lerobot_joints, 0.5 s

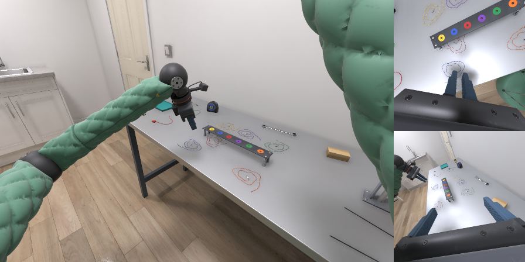R joints 133 -11 103 135 95 116 -140, 514 -491 239, 75 51 -42, 53 -84 -9, 110. L joints 73 30 -55 112 -106 100 -10, 746 19 129, 26 -27 -93, -96 -18 -22, 13. Torso joints 474. Camera 153 1 438, 87 0 -49, 1 -100 0
{"right_j1.pos": 132.9, "right_j2.pos": -11.4, "right_j3.pos": 103.2, "right_j4.pos": 134.9, "right_j5.pos": 95.0, "right_j6.pos": 115.6, "right_j7.pos": -140.4, "right_grip.pos": 100, "left_j1.pos": 73.1, "left_j2.pos": 30.1, "left_j3.pos": -54.7, "left_j4.pos": 111.8, "left_j5.pos": -106.2, "left_j6.pos": 99.9, "left_j7.pos": -9.9, "left_grip.pos": 12, "t1.pos": 473.6}

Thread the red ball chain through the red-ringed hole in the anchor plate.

{"right_j1.pos": 133.0, "right_j2.pos": -11.4, "right_j3.pos": 103.1, "right_j4.pos": 134.9, "right_j5.pos": 94.9, "right_j6.pos": 115.7, "right_j7.pos": -140.4, "right_grip.pos": 100, "left_j1.pos": 78.4, "left_j2.pos": 23.0, "left_j3.pos": -67.2, "left_j4.pos": 105.7, "left_j5.pos": -109.5, "left_j6.pos": 99.7, "left_j7.pos": -13.6, "left_grip.pos": 12, "t1.pos": 472.6}
